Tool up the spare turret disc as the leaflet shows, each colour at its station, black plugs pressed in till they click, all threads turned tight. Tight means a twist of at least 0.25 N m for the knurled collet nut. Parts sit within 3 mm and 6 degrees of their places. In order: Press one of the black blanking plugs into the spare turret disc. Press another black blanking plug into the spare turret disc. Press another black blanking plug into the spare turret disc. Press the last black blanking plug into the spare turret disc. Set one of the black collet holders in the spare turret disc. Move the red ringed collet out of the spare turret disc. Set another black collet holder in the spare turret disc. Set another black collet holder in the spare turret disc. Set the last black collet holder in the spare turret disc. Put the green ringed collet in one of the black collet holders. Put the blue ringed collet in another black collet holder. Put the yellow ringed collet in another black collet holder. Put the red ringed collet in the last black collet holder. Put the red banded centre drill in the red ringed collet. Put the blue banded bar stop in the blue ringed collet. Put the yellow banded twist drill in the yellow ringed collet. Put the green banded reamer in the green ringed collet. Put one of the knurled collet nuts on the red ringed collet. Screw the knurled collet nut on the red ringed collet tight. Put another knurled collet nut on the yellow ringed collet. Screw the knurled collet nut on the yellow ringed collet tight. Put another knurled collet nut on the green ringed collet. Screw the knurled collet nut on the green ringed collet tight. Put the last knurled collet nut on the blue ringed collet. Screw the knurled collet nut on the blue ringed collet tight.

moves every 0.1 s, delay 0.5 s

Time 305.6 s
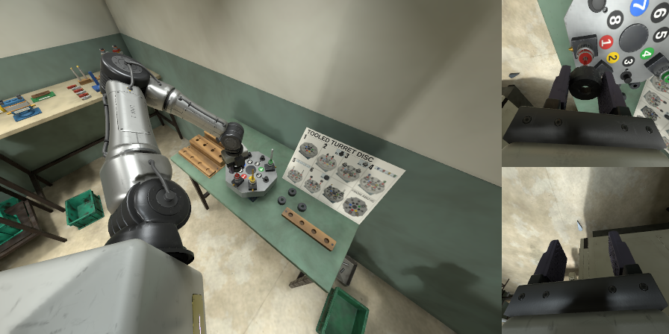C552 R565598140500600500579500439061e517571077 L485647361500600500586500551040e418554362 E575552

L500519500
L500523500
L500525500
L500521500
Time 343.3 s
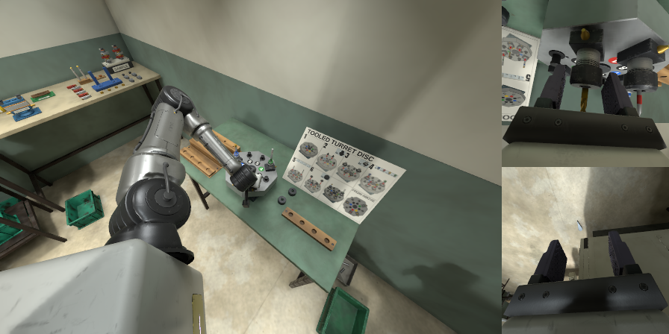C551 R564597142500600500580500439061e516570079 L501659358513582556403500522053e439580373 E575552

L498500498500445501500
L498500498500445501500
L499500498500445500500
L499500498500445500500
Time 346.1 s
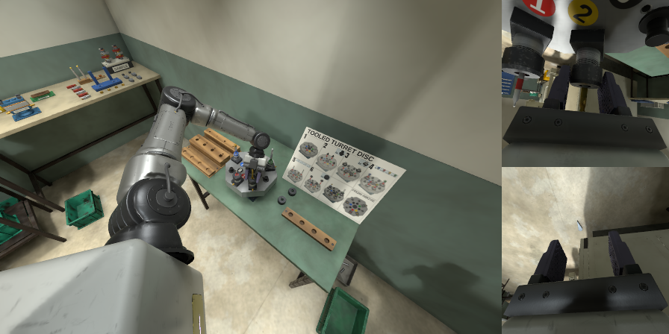C551 R564596142500600500580500439061e516570079 L500659356473582450589501454041e443582373 E575552

L500500502499556500500
L500500502499556500500
L501500502500556501500
L501500501500555501500
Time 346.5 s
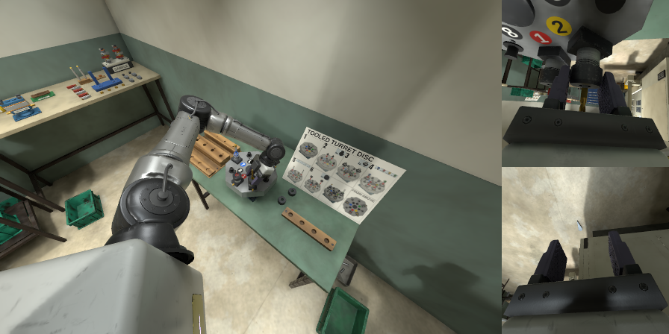C551 R564597142500600500580500439061e516570078 L500659357444582486525501403041e452587373 E575552

L502500501499555501500
L502500501499554501500
L502500500500553500500
L502500500500550501500
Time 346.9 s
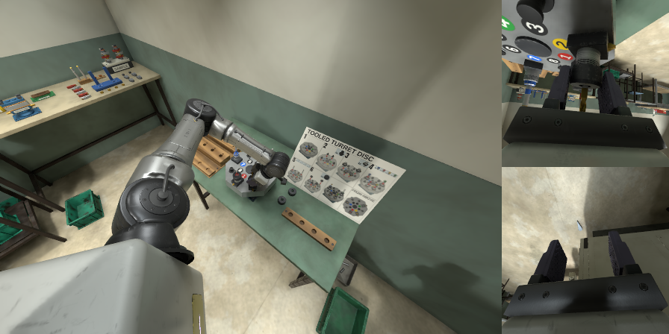C551 R564597142500600500580500439061e516570079 L500659358453582532445500417041e453588373 E575552

L502500499500540501500
L501500499500529501512
L501500499500517501500
L501500499500508501500
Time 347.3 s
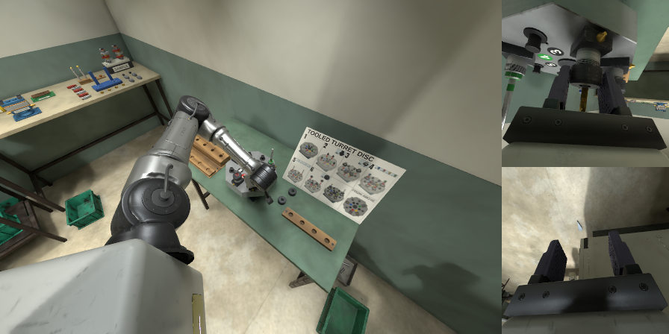C551 R564597142500600500580500439061e516570078 L501659358491582557401501484041e443583373 E575552

hold
L500500500
hold
L500500501500500500500
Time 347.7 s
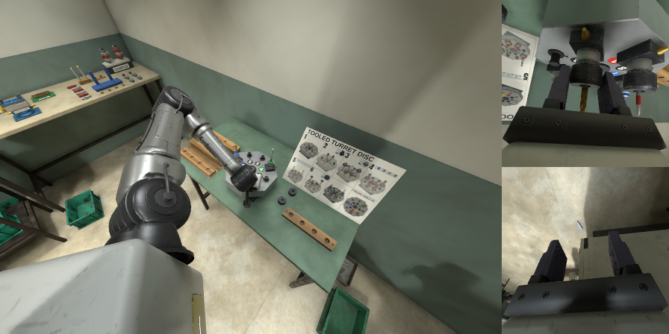C551 R564597142500600500580500439061e516570078 L501659358522582553407500538041e435577372 E575552

hold
hold
L499500500500491500500
L499500501500480500500
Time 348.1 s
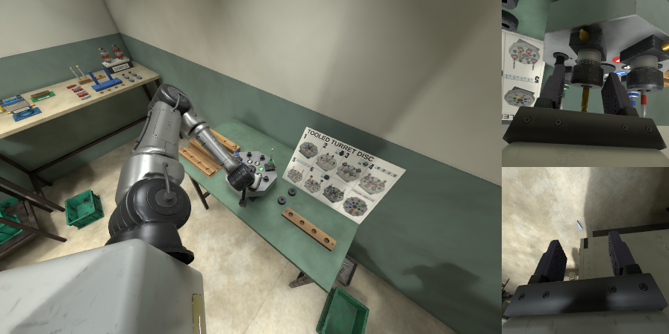C551 R564597142500600500580500439061e516570079 L501659358524582552409500541053e434576372 E575552

L499500500500469500500
L499500500500460500500
L498500500500452500500
L498500500500447500500e530514501
L498500499500445500500
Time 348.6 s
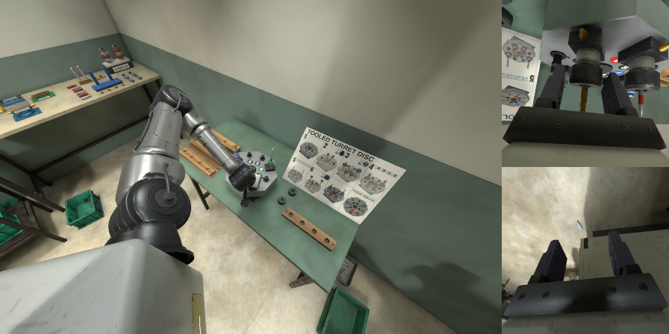C551 R564597142500600500580500439061e516570078 L501659358516582555404500528053e437578372 E575552

L499499499500445500500
L498500498500445501500
L498500498500445501500
L499500497500445500500
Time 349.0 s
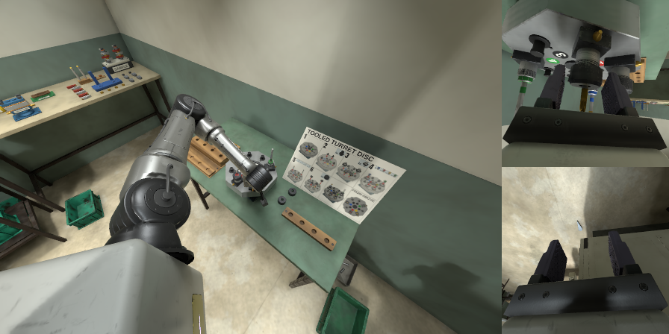C551 R564597142500600500580500439061e516570079 L500660358477582552408500460053e448586373 E575552

L500500497500445499500
L500500498500445499500
L500500498500445500500
L500500498500445500500
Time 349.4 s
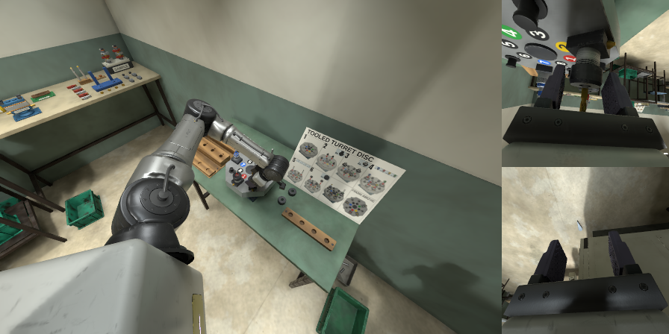C552 R565598140500600500579500439061e517571077 L502661356445582519467500406053e456590372 E575552

L501500498500445500500
L502500499500445500500
L502500499500446499500
L501500499500448499500
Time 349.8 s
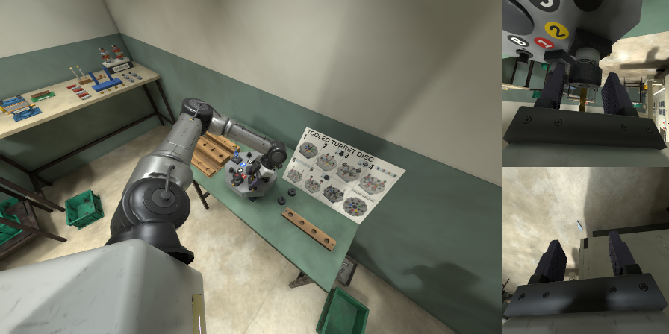C552 R565598140500600500579500439061e517571077 L502661355450582473548500412053e451588372 E575552

L501500500500452500500
L501500500500462500500
L501500500500473499460e484488496
L501500499500484499460
